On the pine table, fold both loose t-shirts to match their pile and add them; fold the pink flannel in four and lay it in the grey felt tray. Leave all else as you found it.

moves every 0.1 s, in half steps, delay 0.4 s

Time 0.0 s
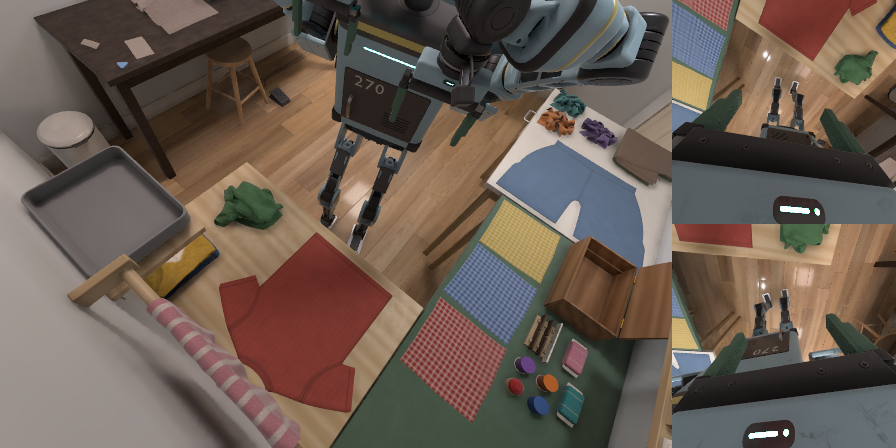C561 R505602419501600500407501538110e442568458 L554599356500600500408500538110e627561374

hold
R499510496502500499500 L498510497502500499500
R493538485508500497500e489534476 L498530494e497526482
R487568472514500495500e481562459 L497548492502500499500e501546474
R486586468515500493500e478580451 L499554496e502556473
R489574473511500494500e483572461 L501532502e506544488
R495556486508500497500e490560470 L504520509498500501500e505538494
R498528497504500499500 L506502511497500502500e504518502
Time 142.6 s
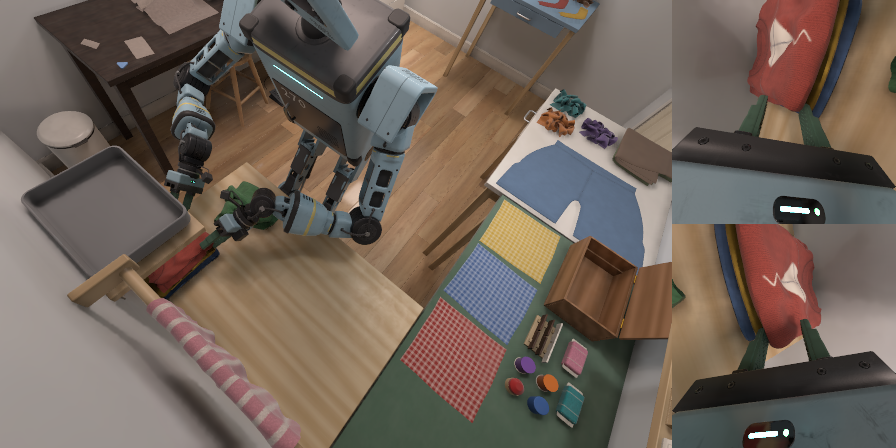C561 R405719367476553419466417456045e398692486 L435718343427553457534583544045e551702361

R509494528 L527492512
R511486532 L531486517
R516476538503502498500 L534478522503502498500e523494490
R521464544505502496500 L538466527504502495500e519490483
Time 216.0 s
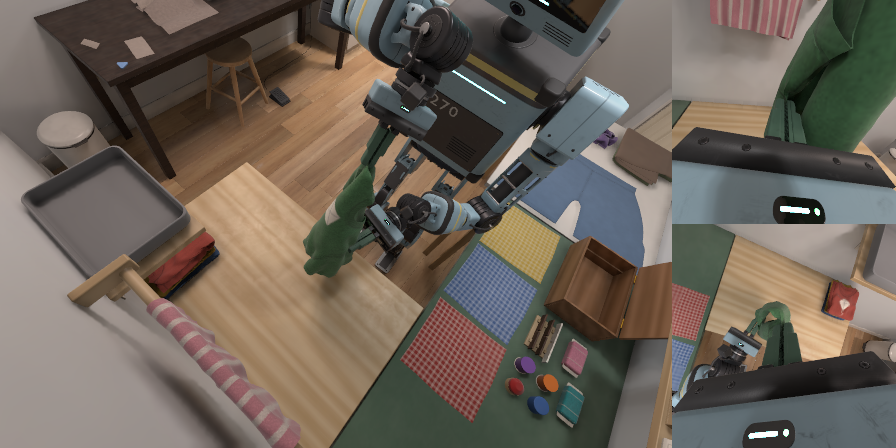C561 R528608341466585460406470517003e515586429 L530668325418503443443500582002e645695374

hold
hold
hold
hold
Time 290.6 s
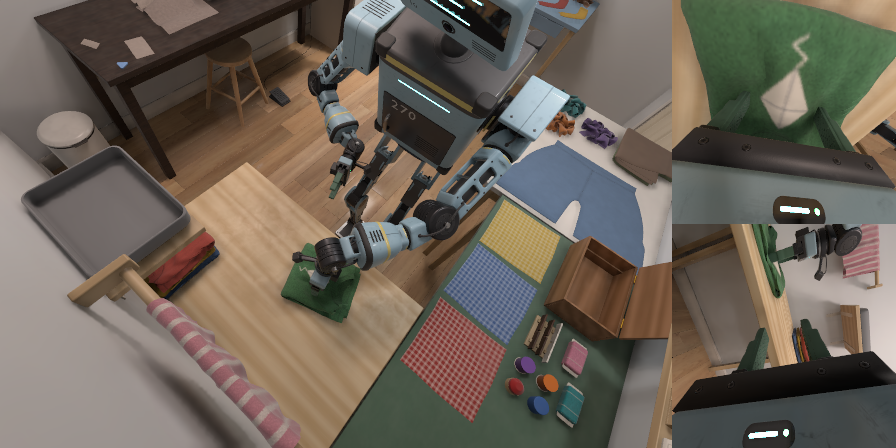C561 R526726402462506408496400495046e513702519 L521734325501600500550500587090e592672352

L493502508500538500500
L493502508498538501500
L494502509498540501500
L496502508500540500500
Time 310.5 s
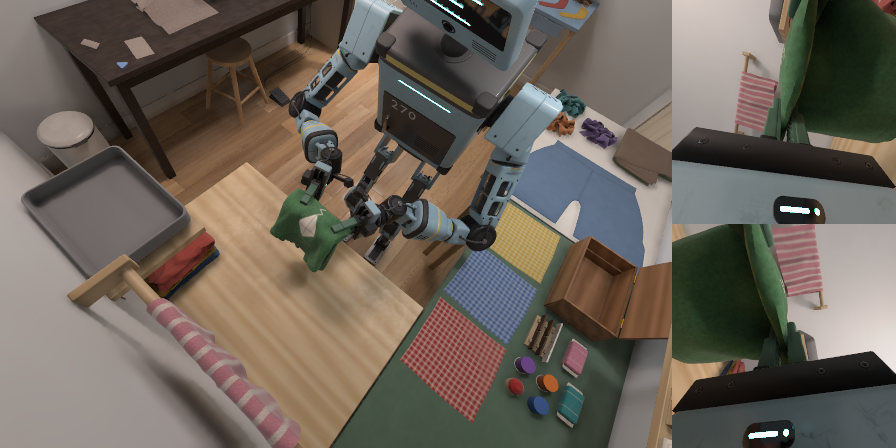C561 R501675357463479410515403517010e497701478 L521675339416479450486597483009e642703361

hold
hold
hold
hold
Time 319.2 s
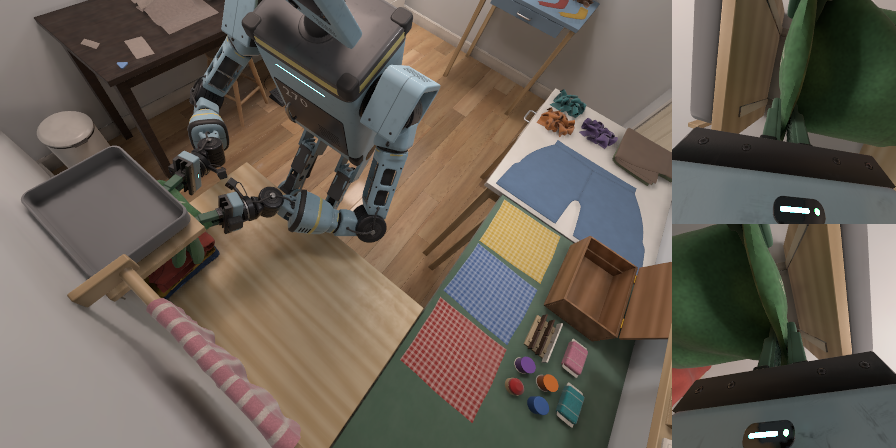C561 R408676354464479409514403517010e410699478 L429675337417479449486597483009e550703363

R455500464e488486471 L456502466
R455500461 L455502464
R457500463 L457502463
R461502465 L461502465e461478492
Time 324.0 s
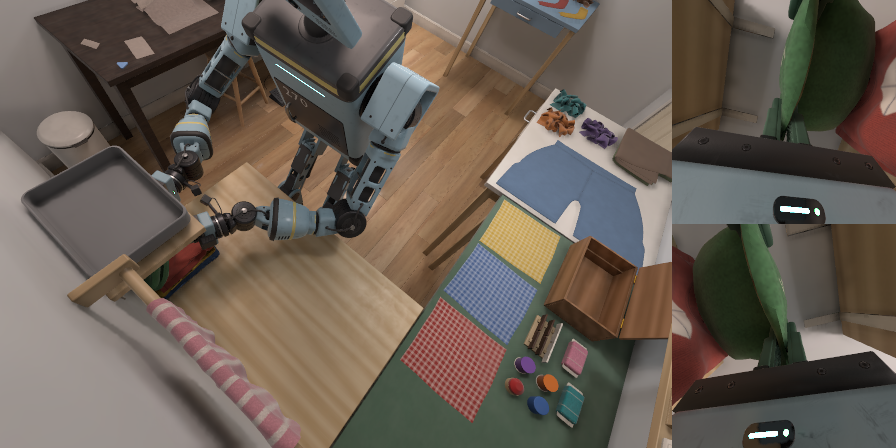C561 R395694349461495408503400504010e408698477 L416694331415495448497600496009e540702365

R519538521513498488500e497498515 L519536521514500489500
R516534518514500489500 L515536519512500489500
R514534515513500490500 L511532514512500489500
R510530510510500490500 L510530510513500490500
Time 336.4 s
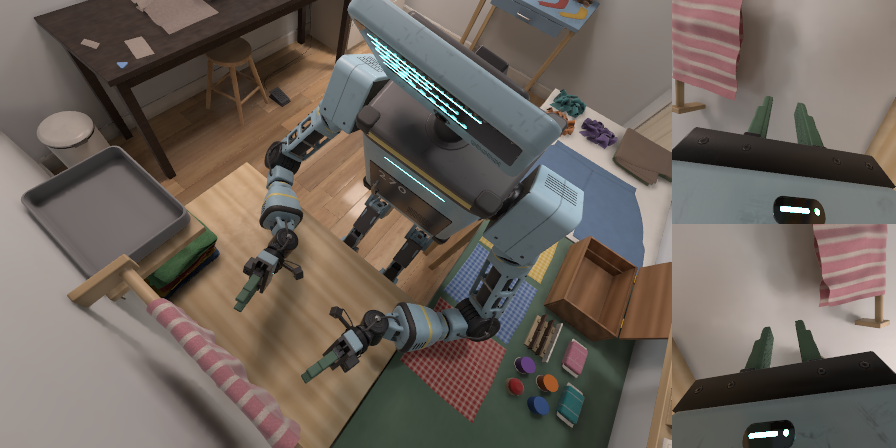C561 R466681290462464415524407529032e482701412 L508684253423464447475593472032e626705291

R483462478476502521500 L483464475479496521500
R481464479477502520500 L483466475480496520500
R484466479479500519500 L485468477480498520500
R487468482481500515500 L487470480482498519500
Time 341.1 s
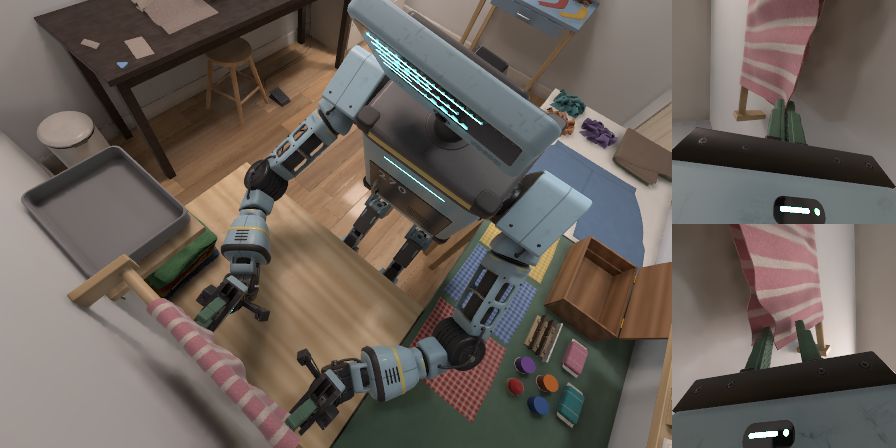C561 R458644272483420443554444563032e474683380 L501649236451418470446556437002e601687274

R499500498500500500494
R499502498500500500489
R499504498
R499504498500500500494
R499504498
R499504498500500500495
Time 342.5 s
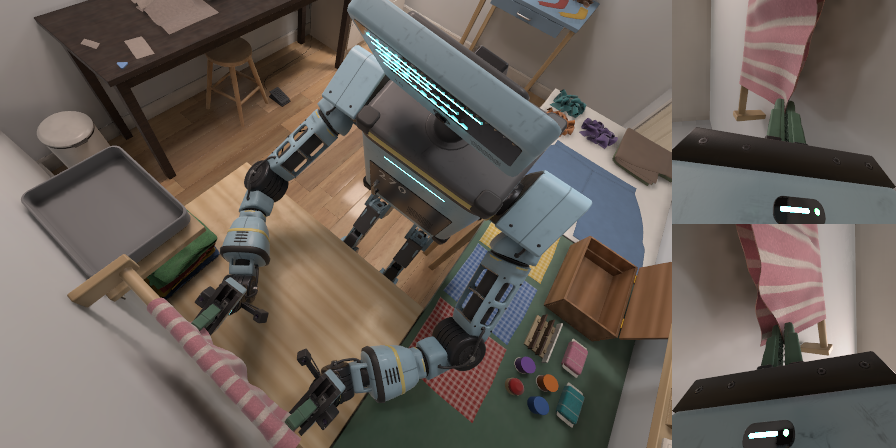C561 R457646272483420443554444563004e474683379 L501649236451418470446556437002e601687274

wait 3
R506498508507500492500 L506496505508500494500
R515494516513502488500 L515492513513502488500
R523490527517502482500 L523486523518502484500
R526490531520500480500 L525484526521500481500
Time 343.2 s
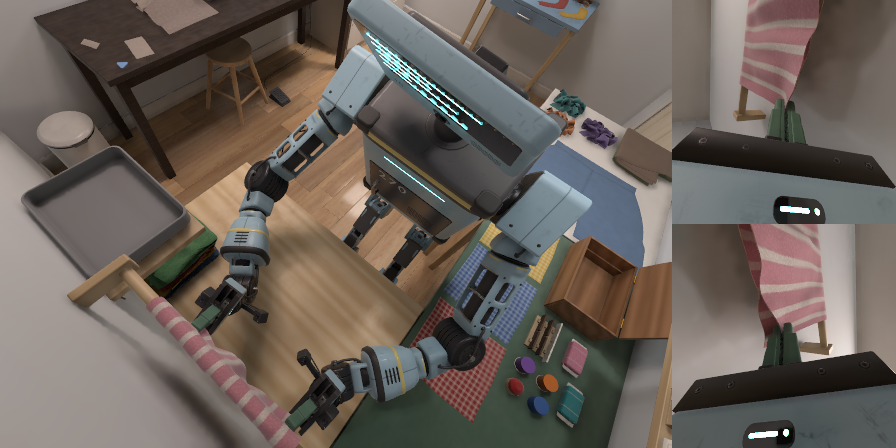C561 R457646272483420443554444563002e474683379 L501649236451418470446556437002e601687274

R527490532523500477500 L526484528523500477500
R527488532524502479500 L526484528523502477500
R527488529519500483500 L525484526521502481500e521546554
R525486529516500485500 L525484523516502485500e517530539
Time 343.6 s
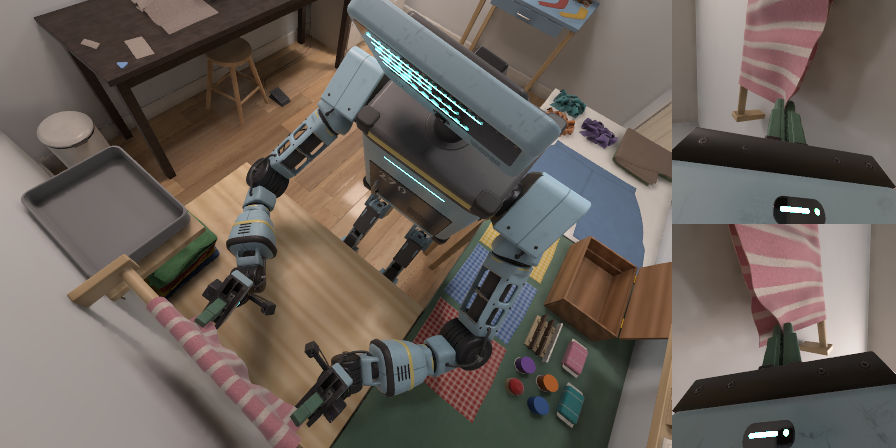C561 R460644275474428435548432556002e476690390 L504647239443427461451567444002e612693277

R521488527516500485500 L523484523515502486500e524506505
R523488527518500484500 L524484525518502484500e531482471
R526490528521500481500 L523486527520502480500e535468453
R529488531524500479500e461470515 L526484531523502477500
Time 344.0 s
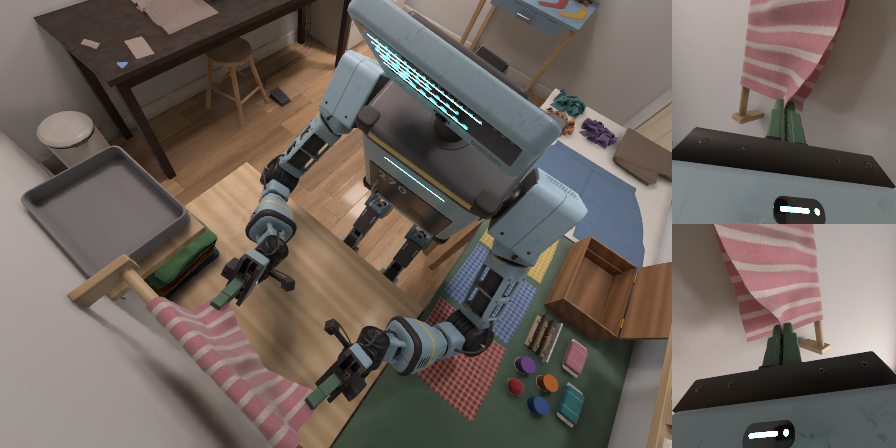C561 R466642282465444425537418543002e484699397 L510643245433444451462582457002e618701286

R530490533526500478500 L527484532525502476500
R530490533526500478500 L527486532523504477500
R529488531524500479500 L526486531521504479500
R525490526519500483500 L523488527519502483500
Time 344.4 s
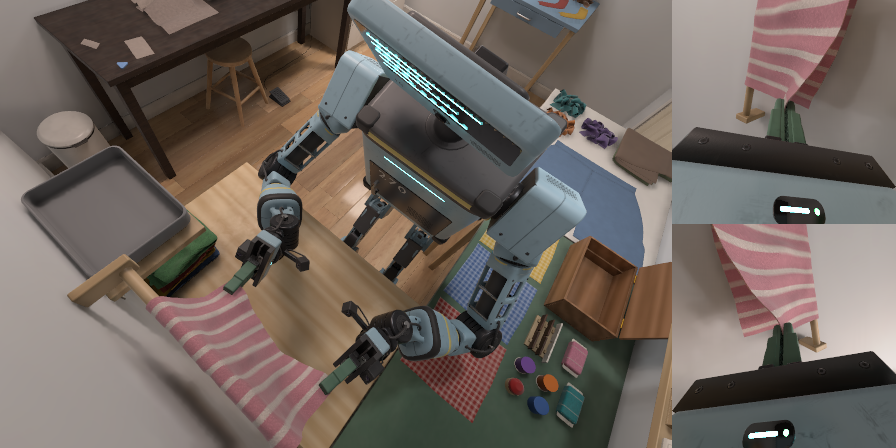C561 R471639289459460418527409531002e477695401 L515640251426460446473591469002e625696278

R519492521515500486500 L517490522516502485500
R510496513510500493500 L510494513510502490500
R504496505505500496500 L504496505505500496500
hold
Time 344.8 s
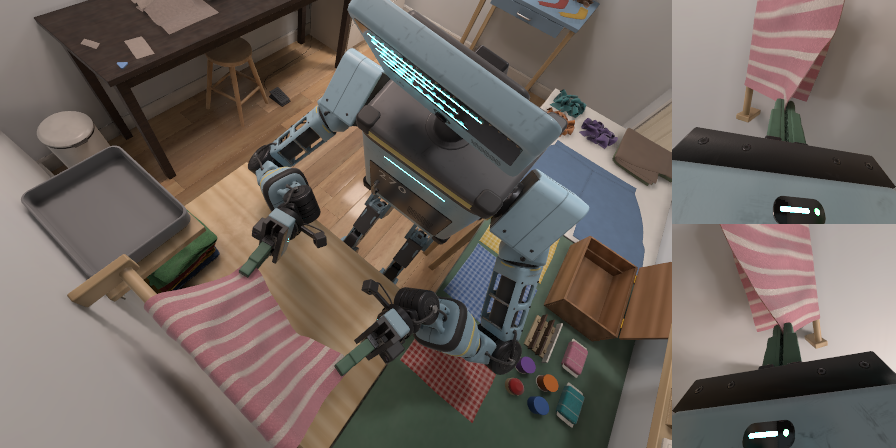C561 R477637296454482413512402514002e472689399 L521637258421482442488598486002e626688270

hold
hold
hold
hold
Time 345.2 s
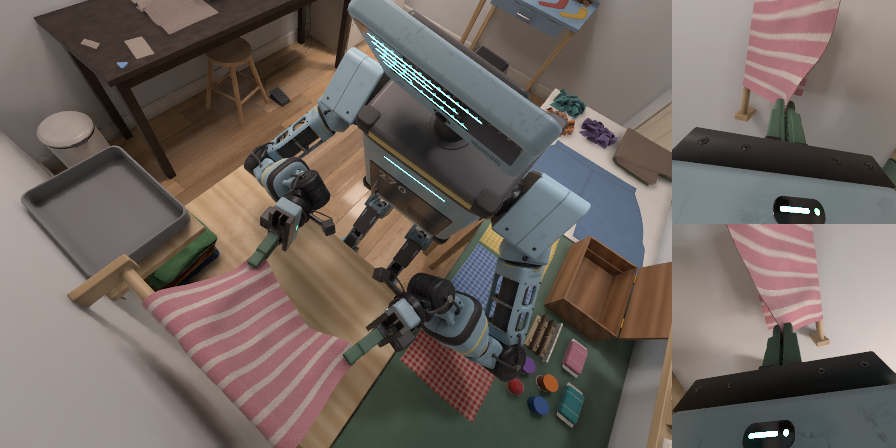C561 R479636298454490412507401507002e471688398 L523636260419490442493599492002e625686269

hold
B499500500
B493500500
B481499500
B467498500
R506496508 B454497501
B445496501
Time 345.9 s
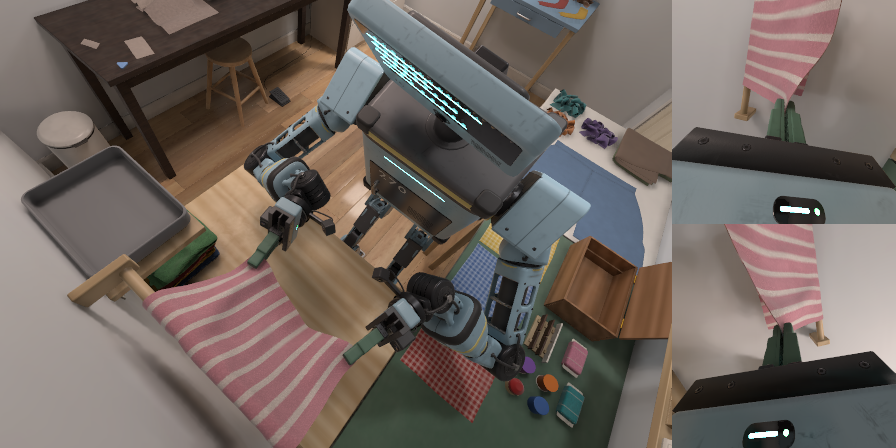C561 R479636298453490412507401507002e472688398 L523636261420490442493599492002e626686270

B440496501
B440496500
B442496500
B449497501
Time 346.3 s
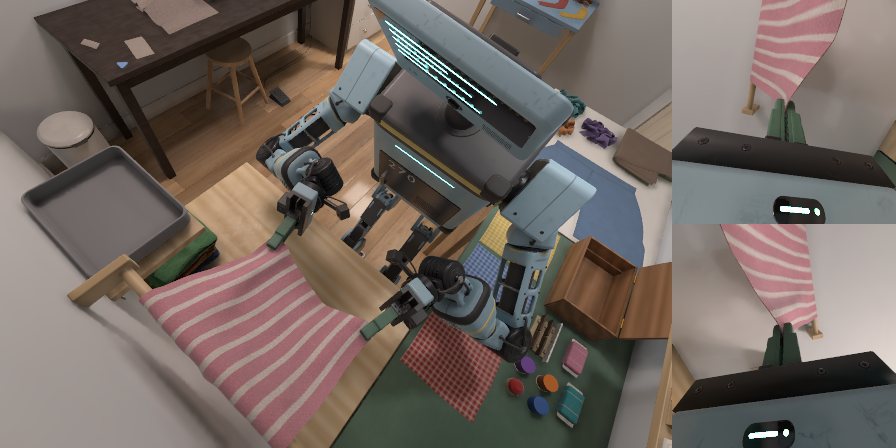C561 R491636313454490412507401508002e482688413 L534636275420490441493599492002e637686284

B459497501
B472498500
B487499500
B496497499
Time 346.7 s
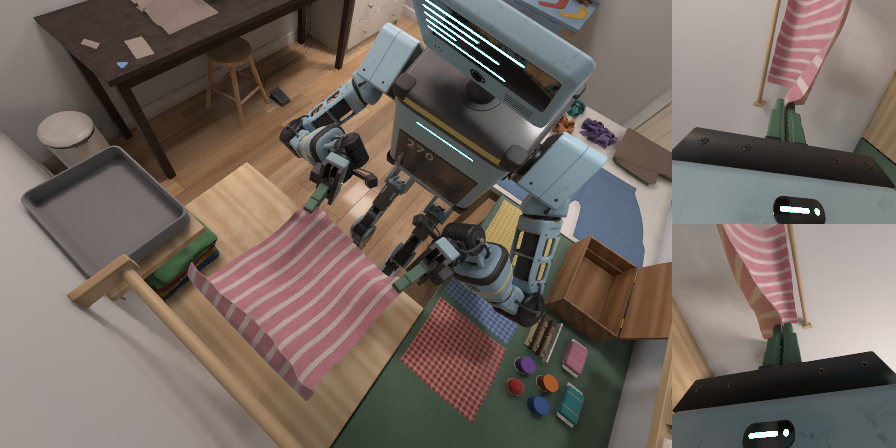C561 R506635334454490412507401508002e497688432 L550636296420489441493599492002e652686304

B497491497
B493484493
B488477491
B484471489
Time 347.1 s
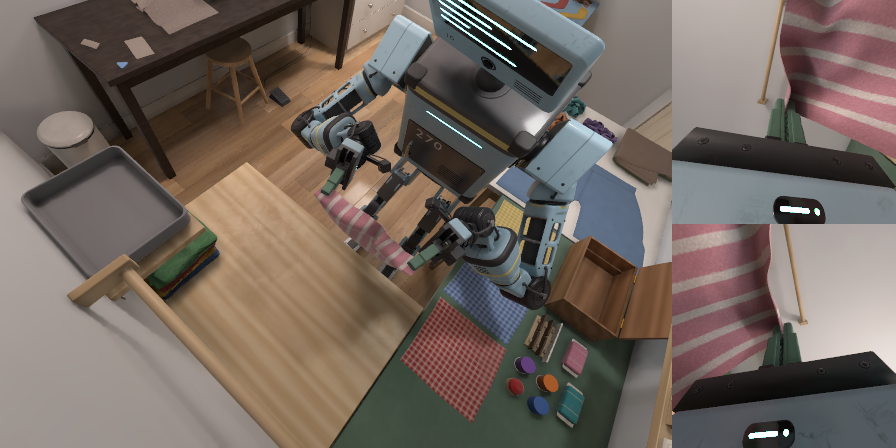C561 R511636340454490412507401508002e502688439 L555636302420490441493599492002e656686311

B483468488
B483469487
B484471488
B487475490
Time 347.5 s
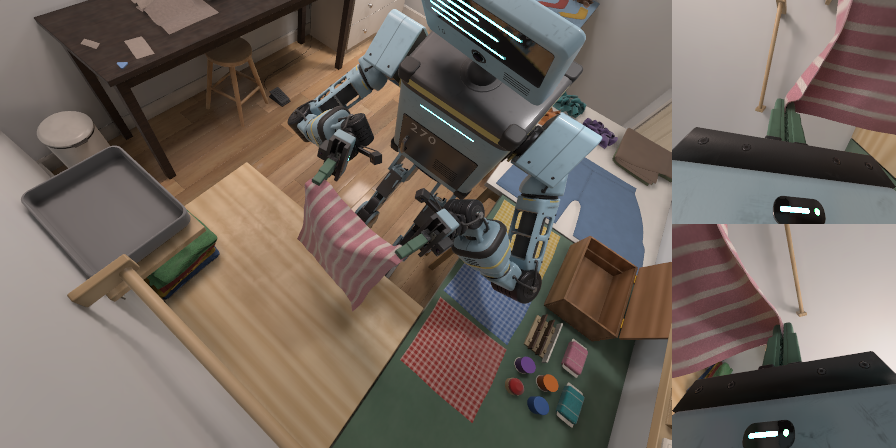C561 R504636351452490413507401507002e498688451 L547636313418490443493599492002e649686319

B490481493
B494489496
hold
hold
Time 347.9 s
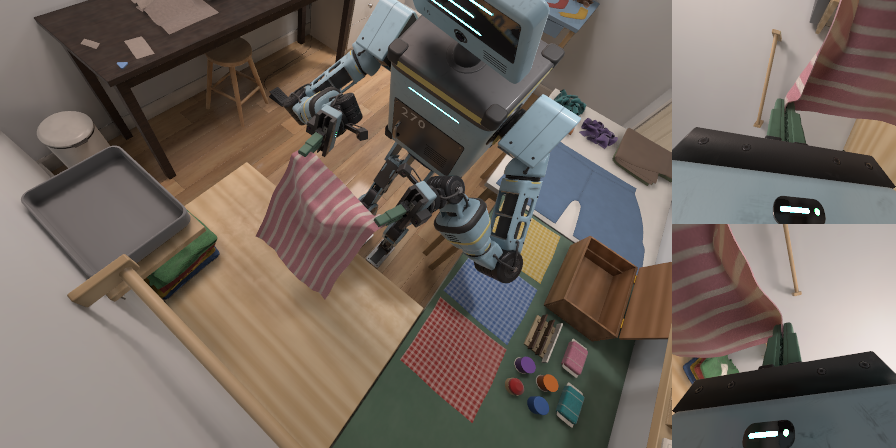C561 R496636370449490415507401507002e494688469 L538636329416490446492599492002e640686332

hold
hold
hold
hold
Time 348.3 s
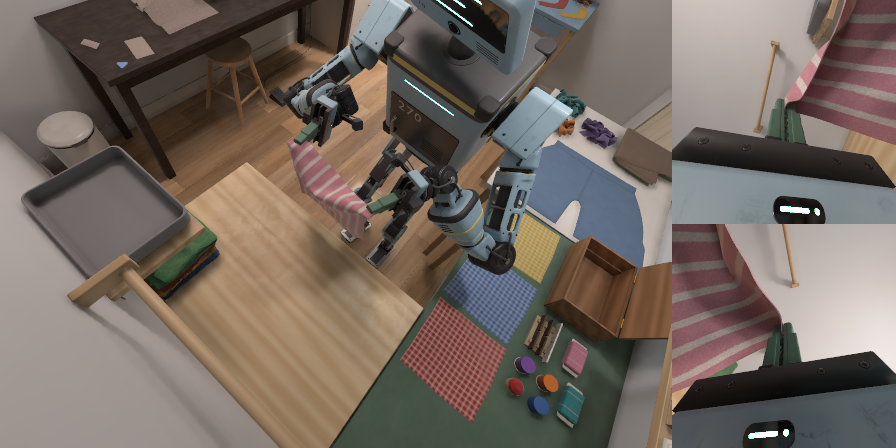C561 R495636373448490415507401507002e493688473 L536636333416490447492599493002e638686334

hold
hold
hold
hold
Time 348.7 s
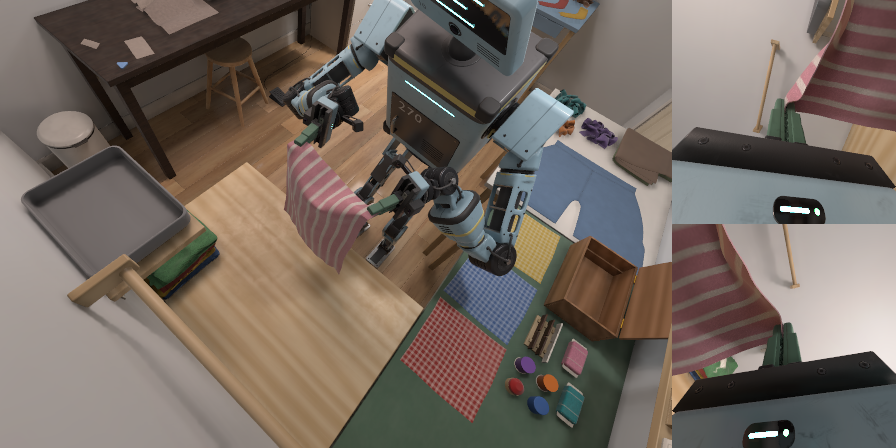C561 R495636373448490415507401507002e493688473 L536636332416490447492599493002e639686334

hold
hold
hold
hold
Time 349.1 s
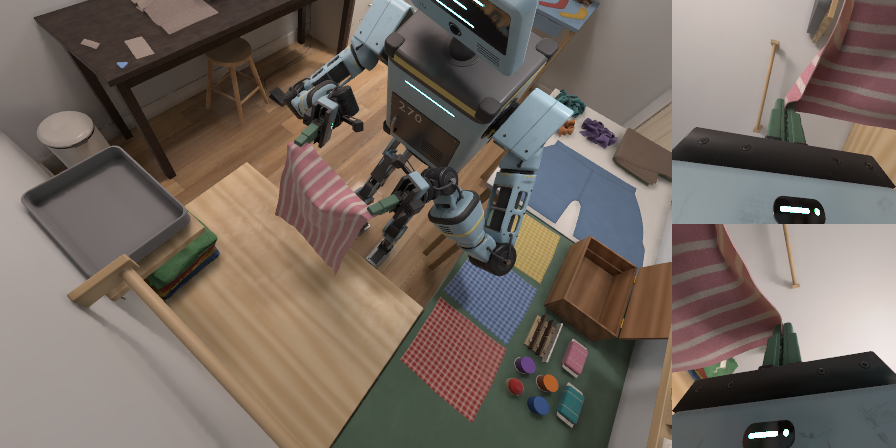C561 R495636373448490415507401507002e493688473 L536636332416490447492599493002e639686334

hold
hold
hold
hold
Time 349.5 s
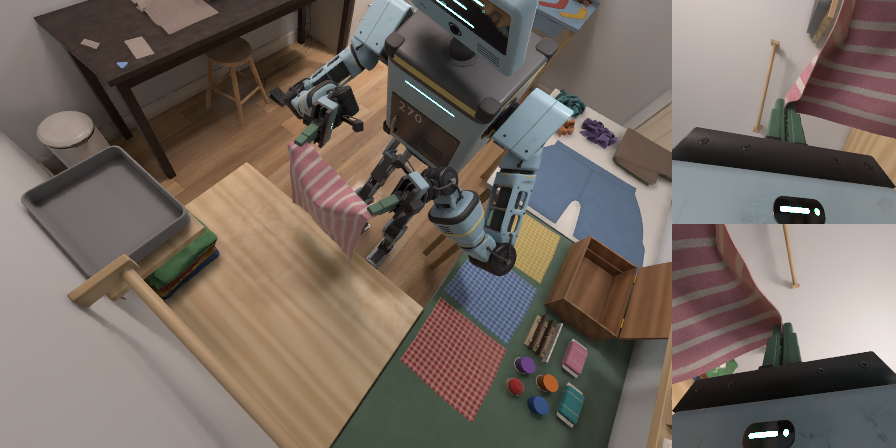C561 R495636373448490415507401507002e493688473 L536636332416490447492599493002e639686334

hold
hold
hold
hold
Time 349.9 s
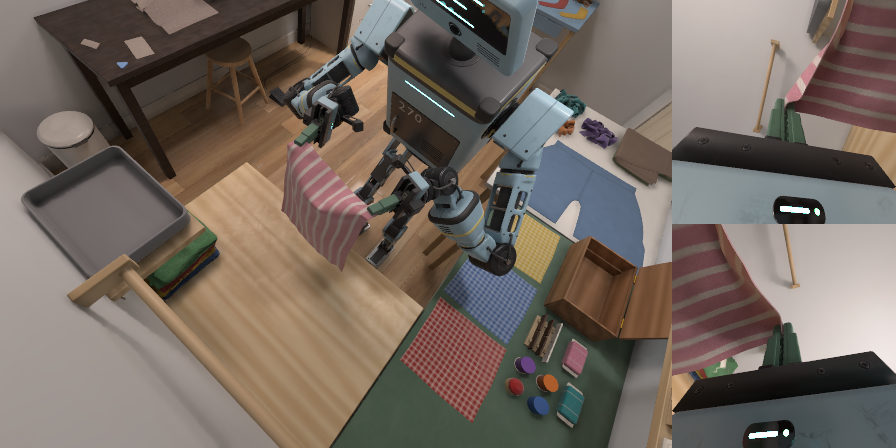C561 R495636373448490415507401507002e493688473 L536636332416490447492599493002e639686334

hold
hold
hold
hold
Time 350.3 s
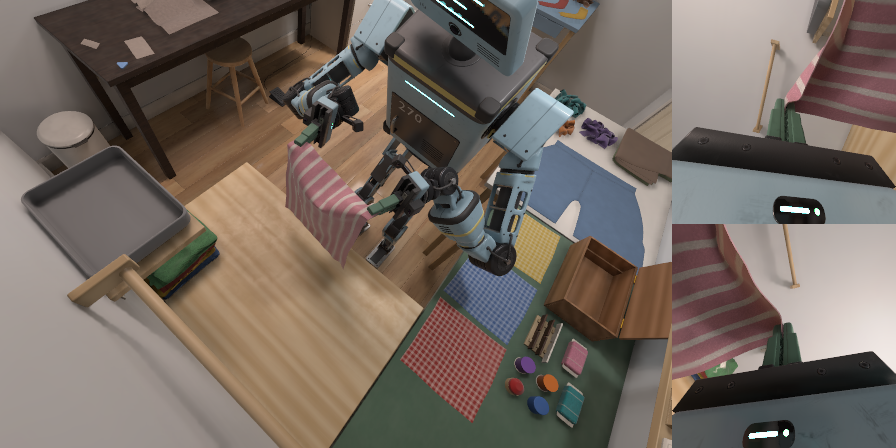C561 R495636373448490415507401507002e493688473 L536636332416490447492599493002e639686334

hold
hold
hold
hold
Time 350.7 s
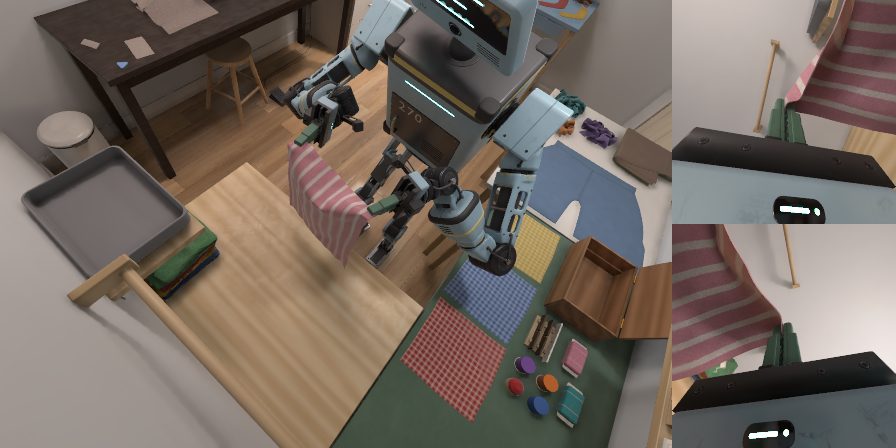C561 R495636373448490415507401507002e493688473 L536636332416490447492599493002e639686334

hold
hold
hold
hold
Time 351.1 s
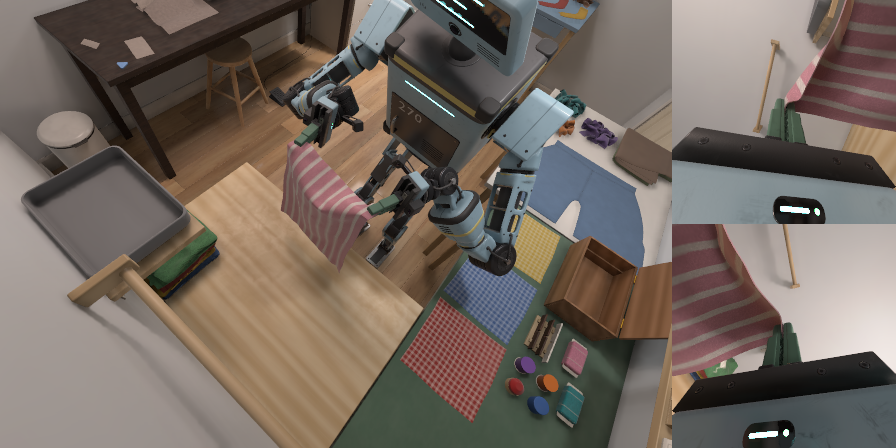C561 R495636373448490415507401507002e493688473 L536636332416490447492599493002e639686334

hold
hold
hold
hold
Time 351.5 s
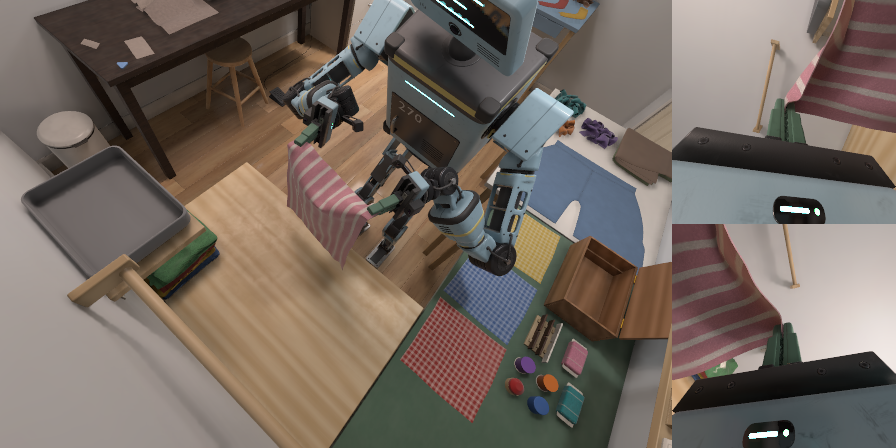C561 R495636373448490415507401507002e493688473 L536636332416490447492599493002e639686334

hold
hold
hold
hold
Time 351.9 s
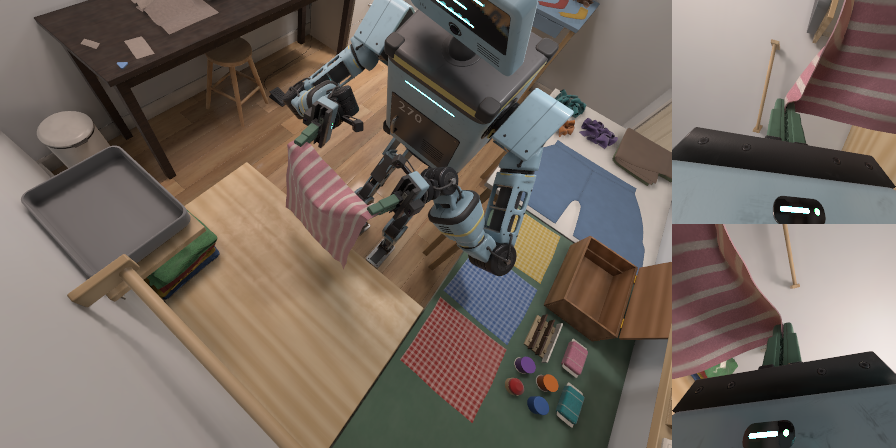C561 R495636373448490415507401507002e493688473 L536636332416490447492599493002e639686334

hold
hold
hold
hold
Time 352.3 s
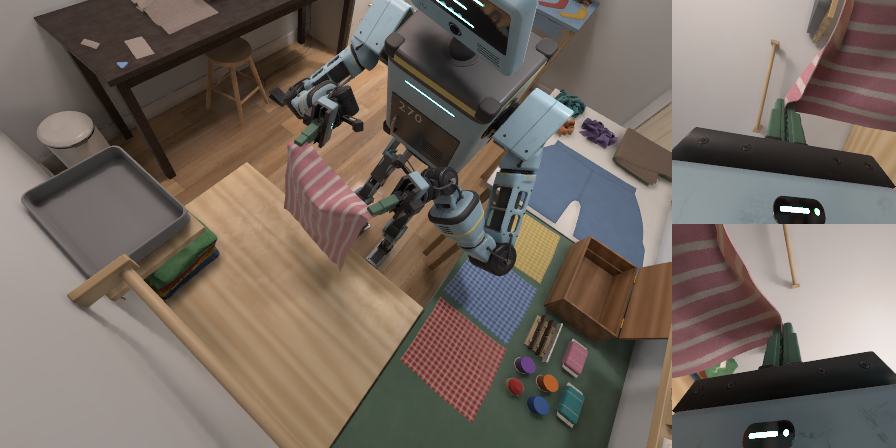C561 R495636373448490415507401507002e493688473 L536636332416490447492599493002e639686334

hold
hold
hold
hold
